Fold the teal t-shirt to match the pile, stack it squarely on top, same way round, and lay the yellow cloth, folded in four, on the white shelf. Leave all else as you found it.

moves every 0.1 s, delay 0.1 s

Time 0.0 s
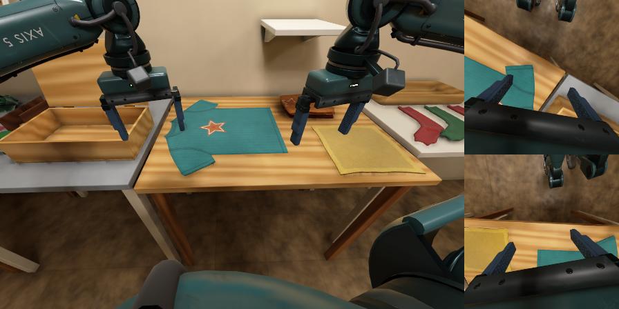C542 R550561325500600500405500467110e617519293 L460563332500600501405500468110e410525278 E482542

hold
E510509
E533529
E557552
E569563
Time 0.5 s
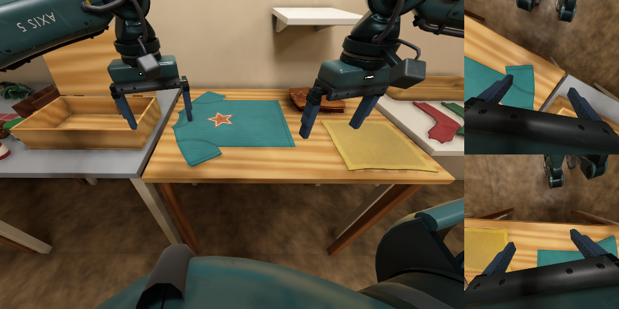C548 R560559320500600500402500478110e624517282 L472561336500600501402500479110e416523289 E488547

E559553
hold
hold
hold
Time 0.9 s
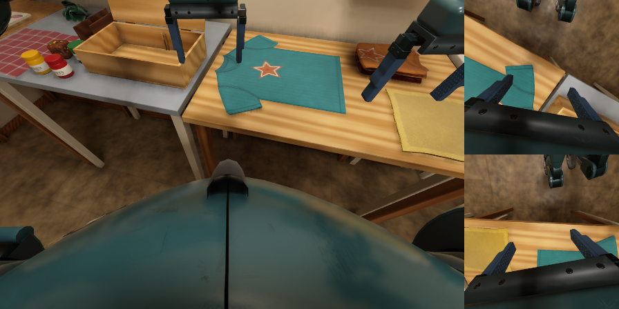C558 R577555309500600500400500498110e632513258 L494557343500600501400500499110e430519307 E500558

hold
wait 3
B503499497
B513497490
B527495480
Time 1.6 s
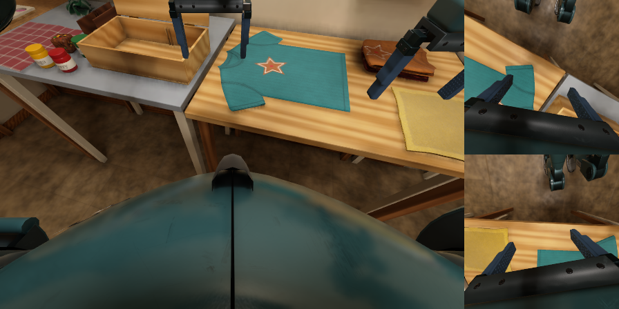C558 R577555309500600500400500498110e632513258 L495557343500600501400500499110e430519308 E500558

B541492470
B551489462
B557487457
B559486456
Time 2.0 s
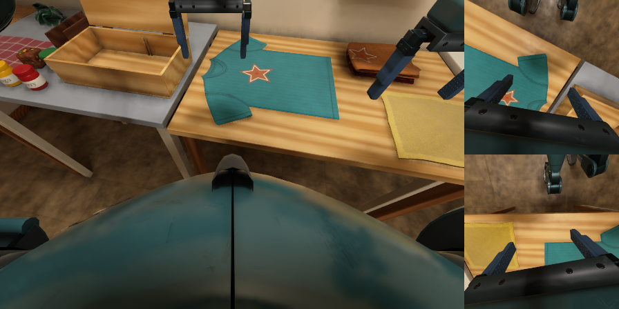C558 R577555308500600500400500498110e633513259 L495557343500600501400500499110e432519312 E500558

B557486457
B551488461
B542491468
B530494477
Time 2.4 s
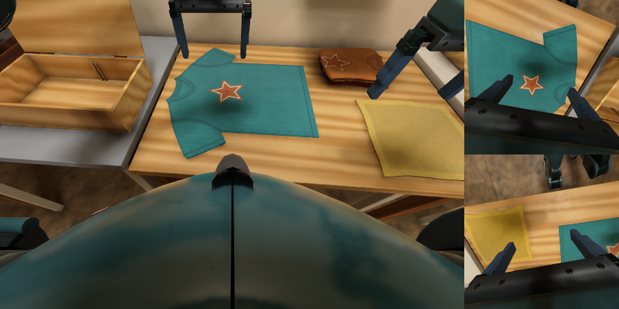C558 R577555308500600500400500498110e633513258 L494557343500600501400500499110e431519310 E500558

B516496487
hold
hold
hold
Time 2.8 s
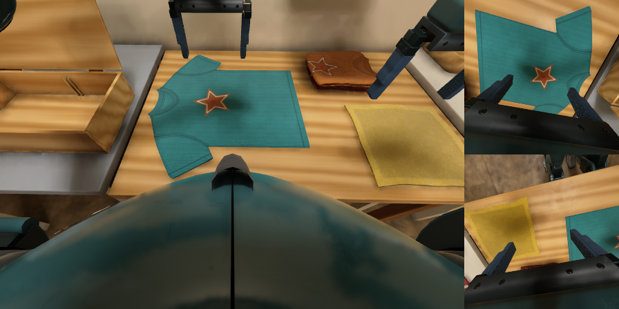C558 R577555308500600500400500498110e632513258 L494557343500600501400500499110e430519307 E500558

hold
hold
hold
E496492
E486470
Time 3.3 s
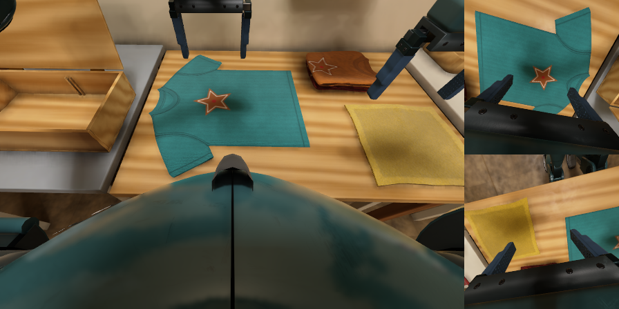C558 R577555309500600500400500498110e632513258 L494557343500600501400500499110e430519307 E500558

E475445
E469430
E473439
hold
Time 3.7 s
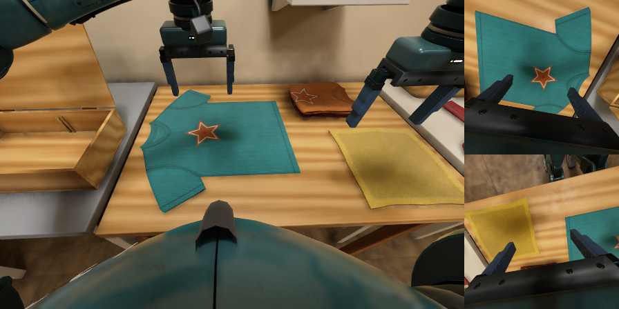C544 R568561314500600500401500487110e628518270 L482562339500600501401500488110e422524296 E494544

hold
hold
hold
hold
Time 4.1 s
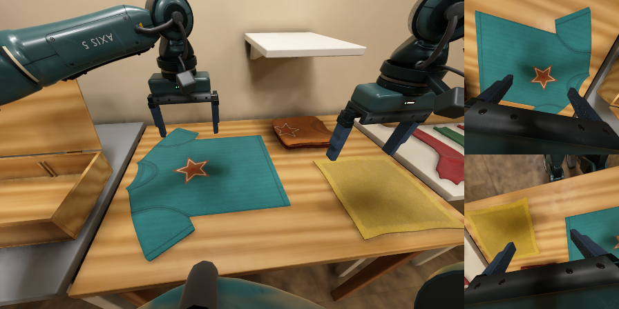C541 R566562315500600500401500484110e627520273 L479564338500600501401500485110e420526294 E492540

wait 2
R498500501500503500500 L498500499500497500500
R495500503500507500494 L496500497500494500494
R492501505500510500500 L494501496500490500500
R490502506500513500491 L492501495500487500493
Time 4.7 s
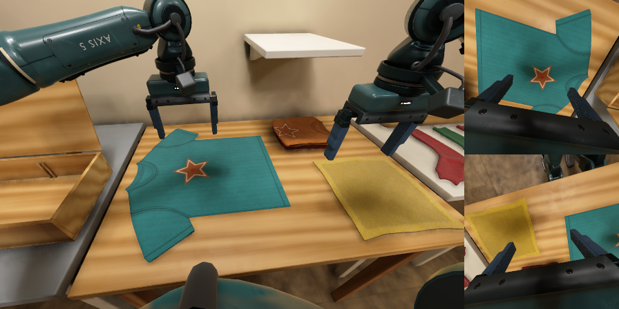C541 R564562316500600500400500491104e625518274 L478564337500600501402500479104e418526293 E492540

R489502506500514500500 L491502494500486500500
R489503506500514500496 L490503494500486500496
R490504506500515500500 L490503495500486500500
R490505506500515500496 L490504495500486500496
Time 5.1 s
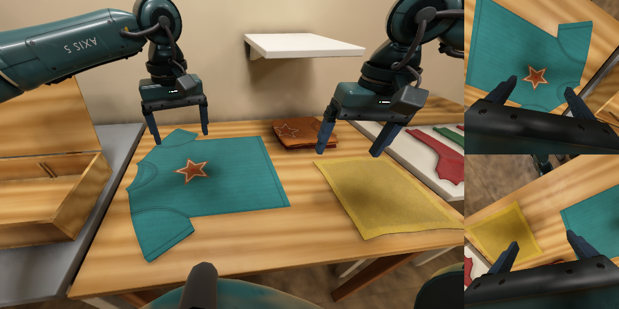C540 R560563319500600500401500512095e622515278 L474565334500600501409501459096e414526291 E492540

R490505506500514500500e492491506 L490505494500486500500
R489505506501514500496e491491506 L490506494499486500496
R490506505501514500500e492493506 L489506494499486500500
R490508505500515500496e492494507 L489507494500486500496
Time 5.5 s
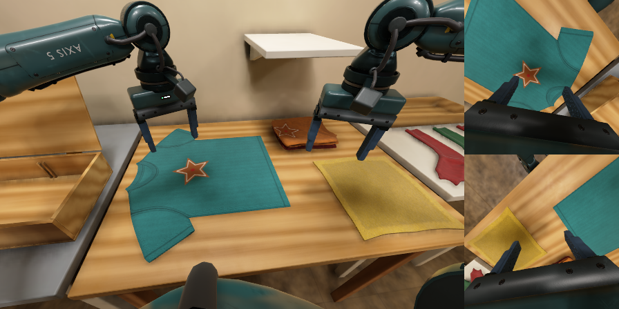C540 R555565321500600500406500534087e618512281 L469567332500600500419500441088e409527289 E492540

R490508506500515501500 L489507494500486500500
R490508506500514500496 L489508495500486500496
R490509506500514500500 L489509495500486500500
R490510505500514500495 L488509494500486501495
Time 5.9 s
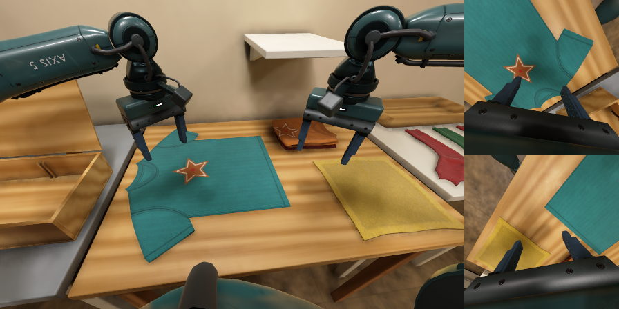C541 R550570324500600500417500556079e614510285 L464571329500600501436501423080e404528286 E492540

R491511505500514500500 L488509494500486500500
R491511505500514500496 L488510494500486500496
R490511505501515500500 L487511494499486500500
R490512505501515500496e494505510 L488511495499486500496
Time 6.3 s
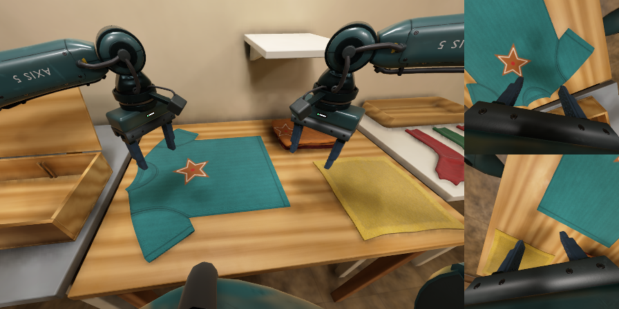C541 R546574326500600500431500573070e610509288 L459575326500600500454500411071e399530282 E492540

R491513505500514501500 L488512495500486500500
R491514506500514501496 L487513494500486500496
R491514505500514500500 L487513494500486500500e489501490
R491514505500515500496 L487513494500486500496e490503491
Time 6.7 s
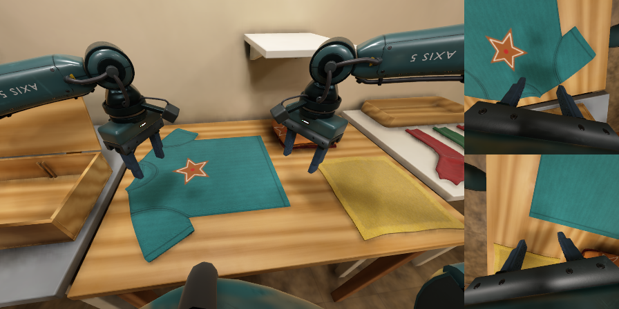C541 R542580328500600500446500584062e607510293 L454580324500600500471500404063e394532278 E492540

R491515505500514500500e492504511 L487514495500486500500e491505490
R491518505500514500496e493511513 L487517494500486500496
R491523505500514500500 L486522495500486500500
R492528505501514500497 L486528494500486501497
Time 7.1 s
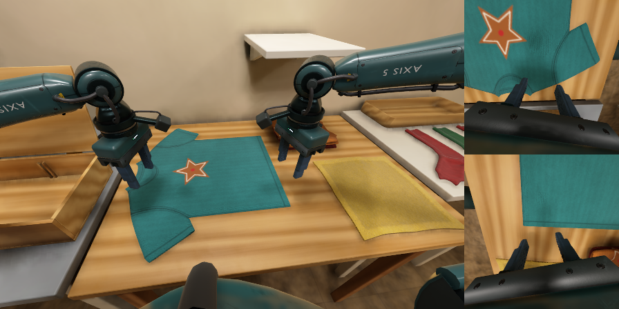C541 R538587330500600500466500594054e603514298 L448587322500600500492500400055e389535274 E492540

R493530504501512500500 L487530495500488500500
R493528503500511500500 L488528495500489500500
R495522502500508500500e495512509 L491522497500492500500
R497515502500505500500e497510506 L494516498500495500500
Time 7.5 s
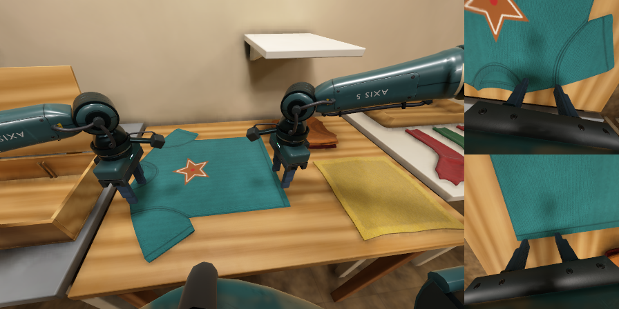C541 R535599331500600500483500599051e599518303 L443599320500600500510500401052e386540271 E492540

R499508501500503501500 L497508499500497500500
hold
hold
hold
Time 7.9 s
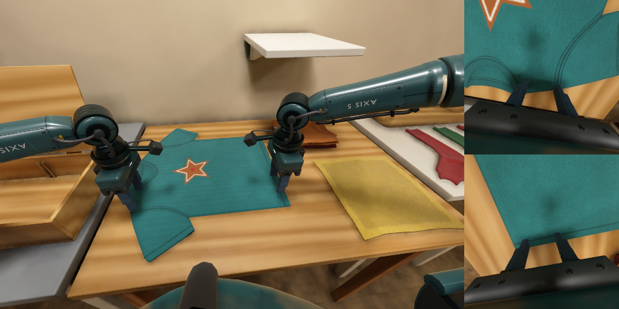C541 R535602332500600500487500599051e599519303 L442602319500600500514500401052e385541270 E492540

R499500501 L500500501
R498501502 L499501503
R496503503 L499503505
R496503504 L499504506
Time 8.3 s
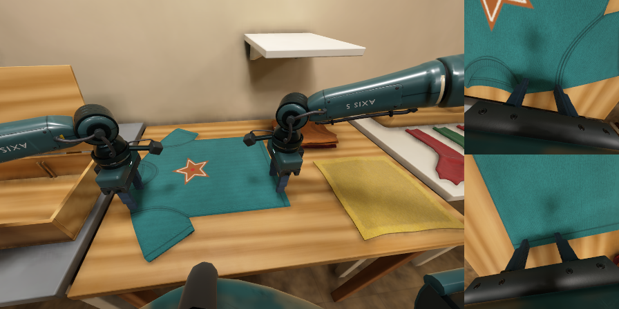C541 R534603333500600500486500599051e598519304 L441603321500600500514500401052e386541271 E492540

R497503503 L499504504
R499503501 L499503502
R500504500 L499503500
R500504500 L500503500
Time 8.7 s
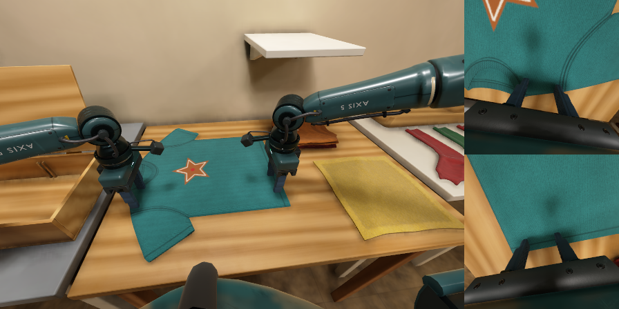C541 R533604333499600500486500599051e597520305 L441604322500600500513500401052e386542271 E492540

R500503500 L500503500
R500503500 L500504500
R500503500 L500504500
R500503500 L500503500
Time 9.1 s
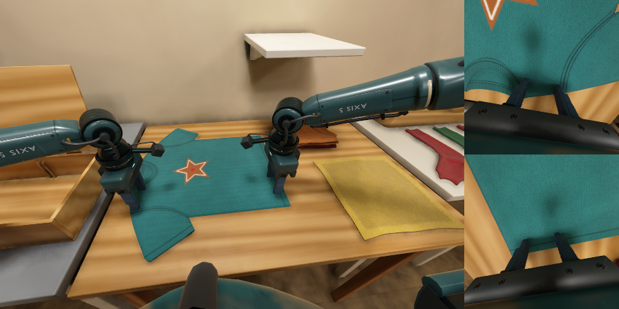C541 R533605333500600500486500599051e597521305 L441605322500600500514500401052e386543271 E492540

R500503500 L500503500500500500497
R500503500 L500504500500500500496
R500503500500500500497 L500504500500500500508
R500504500
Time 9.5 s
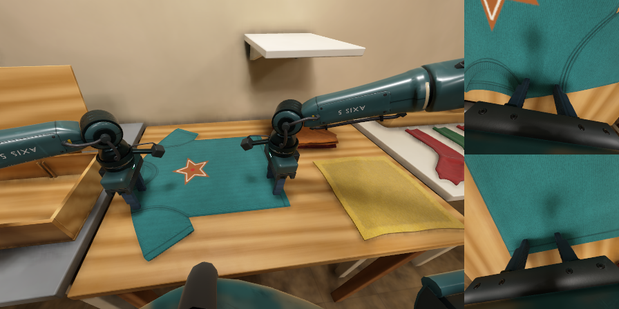C540 R533606333499600500486500599048e597521306 L441606322500600501514501401049e386543271 E492540

L500503499
hold
R500503500500500499496 L500504499499500500495
hold
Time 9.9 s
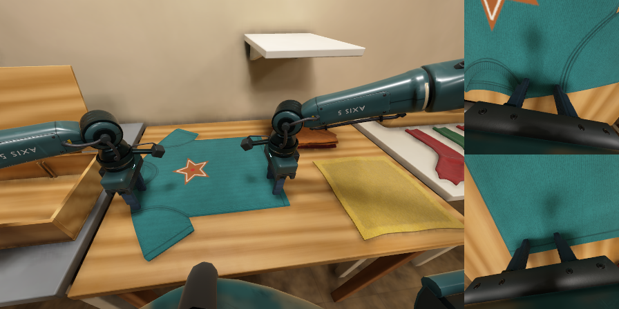C540 R533606333500600500486500599045e596521306 L441606322500600501514501401048e386543271 E492540

R500503500500500500500
L499503500
R500503500500500500495 L499503500499500500496
hold
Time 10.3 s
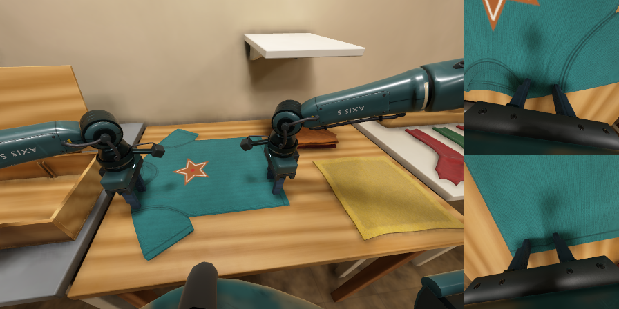C540 R533606333500600500486500599040e596521306 L441606322500600501514501401041e386543271 E492540

hold
L500504499
R501503500500500500496 L500504499499500500495
hold
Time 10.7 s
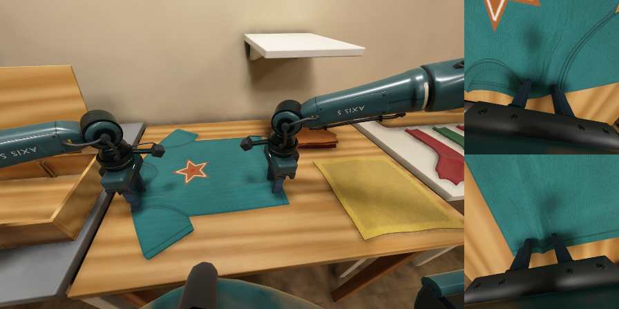C540 R533606333500600500486500599036e596521306 L441606322500600501514500401036e386543271 E492540

L500503499
hold
R500503500500500500495 L499504499500500500495
hold
hold
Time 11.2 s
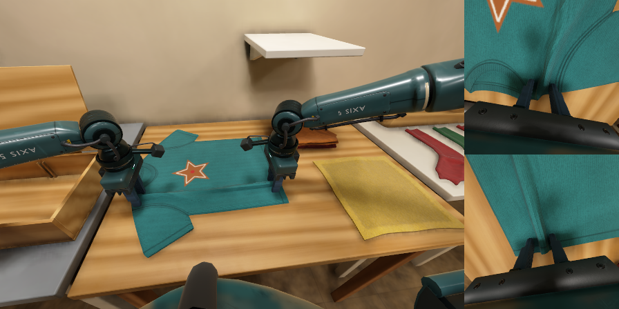C540 R533606333500600500487500599031e597521306 L441606322500600501514501401031e386543271 E492540

hold
R501504500499500500495 L500503499499500501495
hold
R501503500 L500504500499500500500
hold
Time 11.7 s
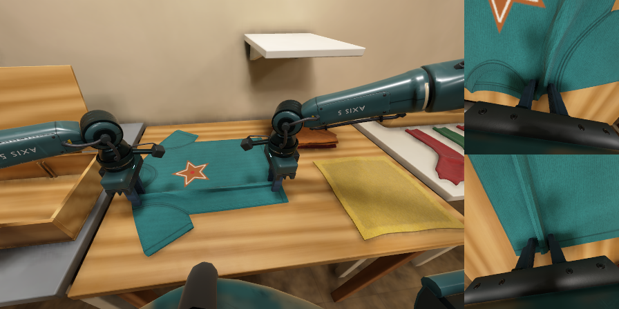C540 R533606333499600500486500599026e597521306 L441606322500600501514501401026e386543271 E492540

R500503500500500499495 L500504500499500500496
hold
L500503499
R501504500500500500500
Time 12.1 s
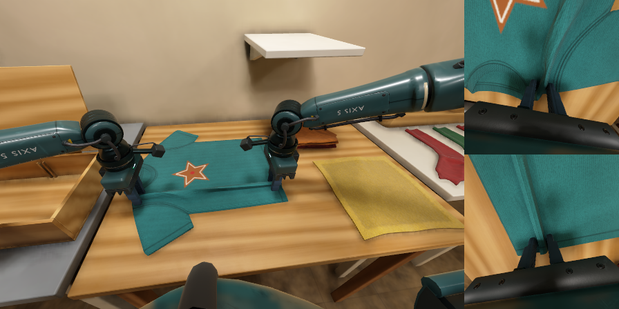C540 R533606333500600500487500599022e596521306 L441606322500600500514500401023e386543272 E492540

R501504500500500500496 L500504500500500500495
R501503500
L499503499
hold
R500503500500500500494 L500504499499500500495
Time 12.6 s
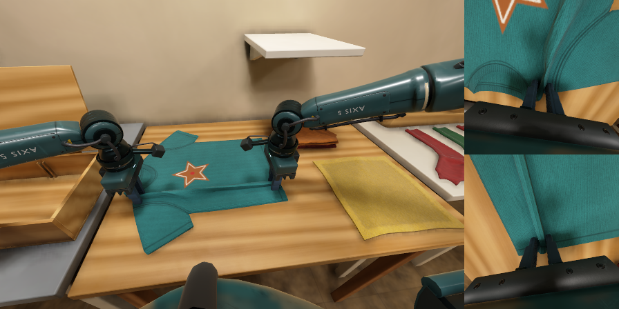C540 R533606333500600500487500599018e597521306 L441606322500600501514501401018e386543271 E492540

hold
hold
hold
R501504500499500500497 L500503500499500500496
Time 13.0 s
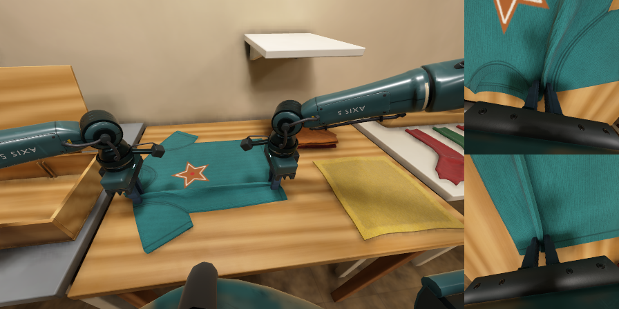C540 R533606333500600500487500599012e597521306 L441606322500600501514501401013e386543271 E492540

R501504500499500500506
R501503500 L499504500
hold
R500503500500500499504 L499504499500500500497
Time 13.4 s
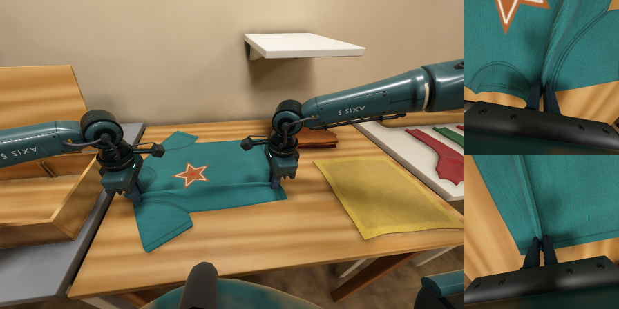C540 R533606333499600500487500599005e597521306 L441606322500600500514500401005e386543271 E492540

hold
R501504500
hold
R501503500500500500490
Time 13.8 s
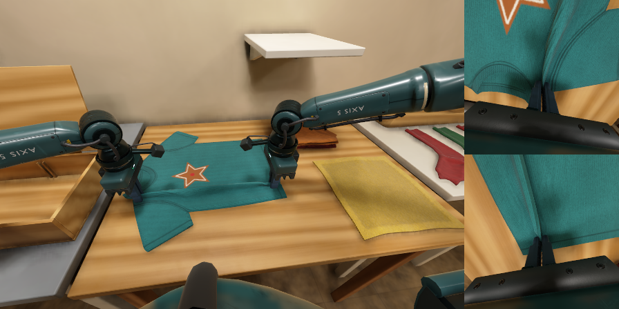C540 R533606334500600500487500599004e596521306 L441606322500600501514501401005e386543271 E492540

L500503500499500501490
R500504500 L500504499
L499504499499500500500
hold
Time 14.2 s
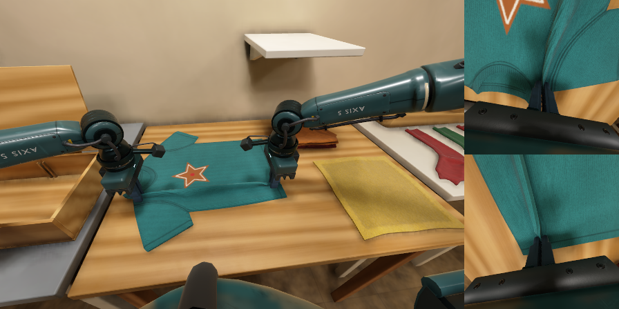C540 R533606334500600501487499599003e596521306 L441606322500600501514501401004e386543271 E492540

R501503500
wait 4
R501497500 L500498499
R501490500 L500491499
R501481499 L500482499
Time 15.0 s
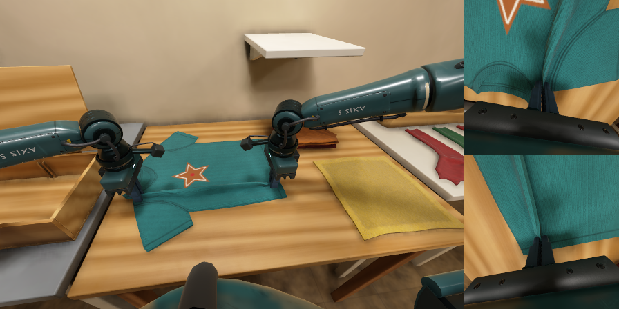C541 R533604333500600500486500599003e597520305 L441604321500600500514500401004e386542271 E492540

R501474498499500500500 L500475499
R501471498 L501472498
R502472498 L501473497499501500500
R502472496 L501473496
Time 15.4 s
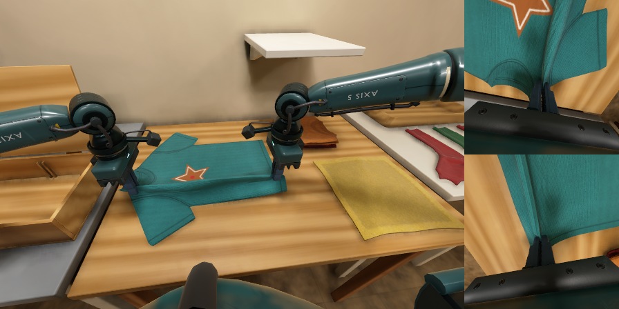C541 R534594333500600500486500599003e599516302 L441594321500600500514500401004e386538270 E492540

R502473495500500501500e505487490 L502473495
R502473493 L502473493500500499500
R502473491499500501500 L502474491
R502473489 L503474489500500499500
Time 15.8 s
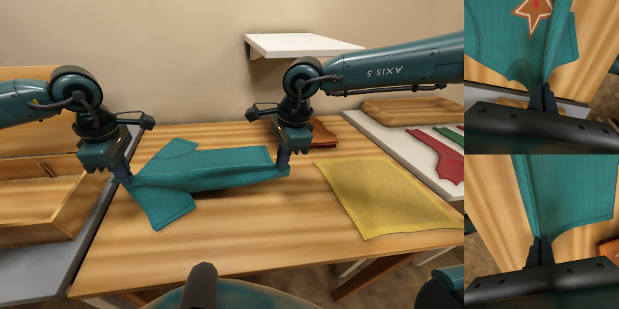C541 R535582330499600500486500599003e602512297 L442583318501600500513500401004e385534269 E492540

R503474489500500501500 L504473489500500499500
R503474488500500501500 L503474488e498488494
R504474487500500501500 L503474487500500499500e498487493
R504475486499500501500 L503474486e498488493
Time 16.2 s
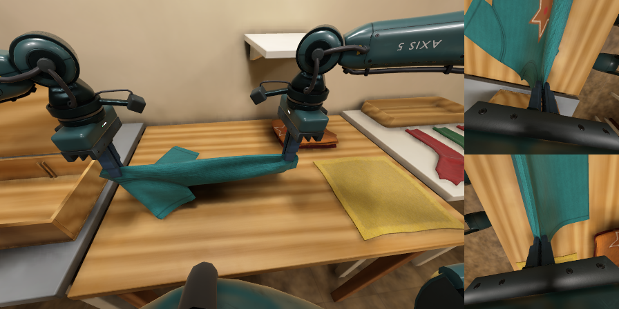C541 R536571325497600499486500599003e606509292 L444571313502600500513500401004e385529266 E492540

R503476485499500501500 L503475486499500499500
R503475486 L503475486499500499500
R503475486500500501500 L503475486500500498500
R504476486500500502500 L503476486501500498500
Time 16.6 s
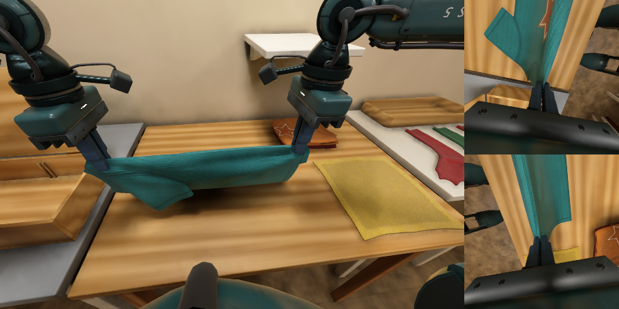C541 R538559318495600499486500599003e609507288 L445559306505600500513500401004e384525264 E492540

R504476486501500503500e508495486 L504476486501500498500
R503476487501500503500e508495486 L504476486502500498500
R503476486501500503500e508497487 L504476486502500497500
R503477485501500503500e508498488 L504477486501500497500
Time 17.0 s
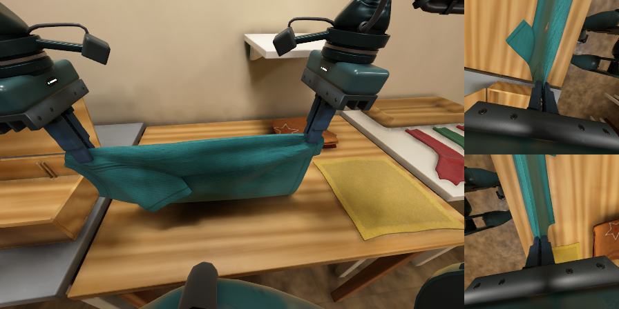C540 R539550313491600500486498599003e613505282 L447550301508600503513502401004e384521261 E492540

R504477484501500503500e508498488 L504477485501500497500
R504477484501500503500e507498488 L504477484502500497500
R504477484501500503500e506499488 L503477484502500498500
R504478484501500503500e506499488 L503477484502500498500
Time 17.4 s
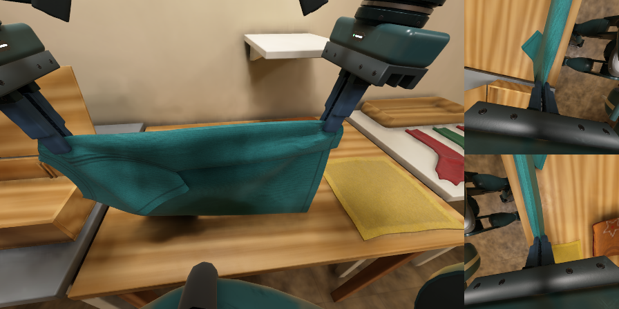C540 R541538305486599503486496599003e616504277 L449538293512599506513504401004e384518258 E492540

R504478483501500503500 L505478483502500497500
R504478483501500503500 L505478482502501497500
R504479483501500503500 L504479482501501497500
R504480484501500503500 L503480484501500498500
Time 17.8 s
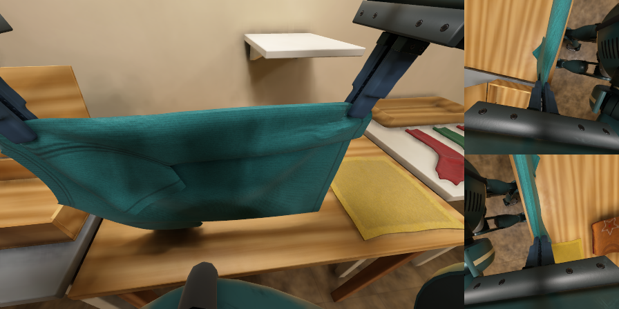C540 R543530299482598504487494599003e619504272 L451530286516598509513507401004e384514255 E492540

R503483485501500502500 L503483486501500498500
R502488489500500502500e502502499 L503488489501500498500e500493493
R502492493e502504502 L502492492501500499500
R501496497500500501500 L501496496
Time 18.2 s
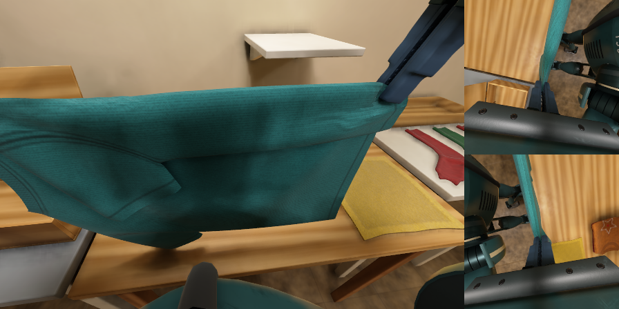C540 R544523293479598505487492599003e620505271 L452523281519598510513508401004e384512252 E492540

hold
hold
hold
hold
